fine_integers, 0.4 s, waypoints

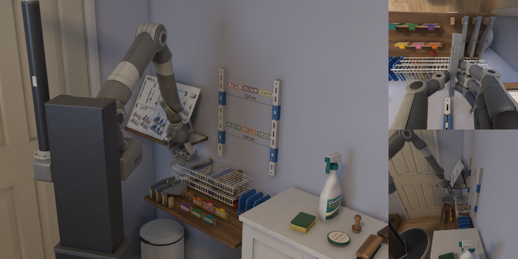R 655 -105 239, 27 -12 -95, 54 84 5, 8, tips 0 -17 175, 30 14 178, 0 14 177, -30 14 177. Base. Camera -1366 -697 1131, 91 25 -34, 26 -97 0
65543,-10477,23888,8051,27261,-579,779,0,-1720,17466,3034,1398,17754,0,1389,17741,-3035,1373,17737,0,0,0

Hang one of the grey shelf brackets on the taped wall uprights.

72818,-17151,31054,7657,28309,1911,0,0,1187,15878,3034,-269,17067,0,-116,17115,-3034,-220,17050,0,0,-3
